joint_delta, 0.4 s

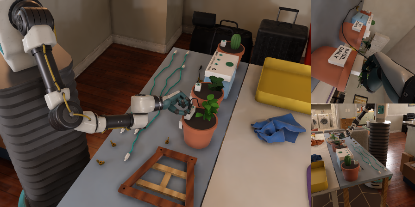R joints -15 40 82 -78 -17 52, 445 -494 963, 51 -80 -32, 86 49 13, 0, tips 12 38 104, 19 55 107, 6 46 63, -10 43 56, -22 42 50. Torso joints 451. Base. Camera -304 -1221 1844, 47 61 -63, 80 -60 2

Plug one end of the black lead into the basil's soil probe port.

R502501473413504597500t510524483i506476479m500500500r500500500l500500500 B500500500
